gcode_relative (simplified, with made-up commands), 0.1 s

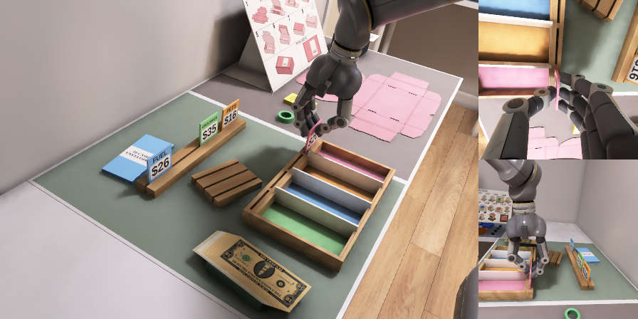R 526 -311 93, 13 -2 -99, 99 -6 13, 1, tips 0 -15 175, 30 10 178, 0 10 178, -30 9 178. Camera 330 522 602, 33 -73 -60, -87 -48 10

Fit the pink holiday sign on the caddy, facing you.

G91 G1 X0.0 Y0.0 Z0.0 A0.0 B0.0 C0.0 S6.6
M100 (thumb) 0.0 -1.4 0.2
M100 (index) 0.0 1.3 0.2
M100 (middle) 0.0 1.4 0.2
M100 (ring) 0.0 1.3 0.2
